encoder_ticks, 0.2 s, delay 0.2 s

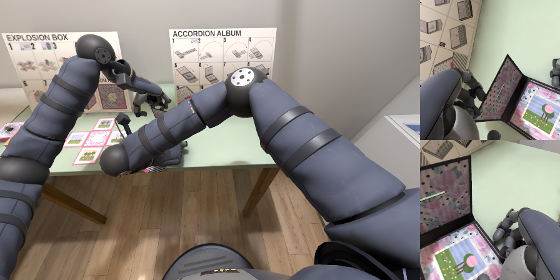R joints 96 -14 -113 88 -110 106 15, 490 69 5, 55 8 -83, 14 -99 -1, 32, tips 16 13 108, 17 76 107, 6 44 74, -10 40 66, -22 39 59. L joints 67 26 -45 89 72 -95 -12, 571 103 106, -7 14 -99, -47 87 16, 27, tips 15 -18 106, 16 -76 107, 6 -44 73, -10 -41 62, -21 -40 57. Torso joints 561. Head -10 50. Camera 125 -13 468, 64 -11 -76, -17 -99 0
3135,1892,762,3053,801,3258,2219,32,16,13,108,17,76,107,6,44,74,-10,40,66,-22,39,59,2813,2346,1539,3059,2863,971,1909,27,15,-18,106,16,-76,107,6,-44,73,-10,-41,62,-21,-40,57,561,1938,2615

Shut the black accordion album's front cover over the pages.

3129,1887,755,3044,802,3255,2211,34,9,10,109,17,76,107,6,44,74,-10,40,66,-21,39,59,2863,2325,1507,2971,2892,904,1783,27,17,-17,106,16,-76,107,6,-44,74,-10,-41,65,-22,-40,58,560,1938,2615
